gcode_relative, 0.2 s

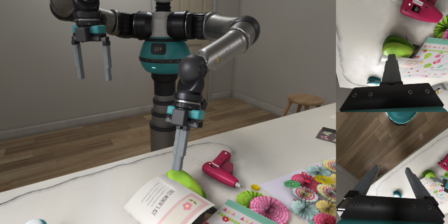R 458 -63 243, 0 0 -100, 0 100 0, 80. L 581 221 72, 33 -6 -94, 19 98 0, 0. Camera 1053 348 401, -89 -28 -37, -30 95 -1

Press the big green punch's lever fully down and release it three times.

T2 G91 G1 X-0.1 Y-0.8 Z-14.1
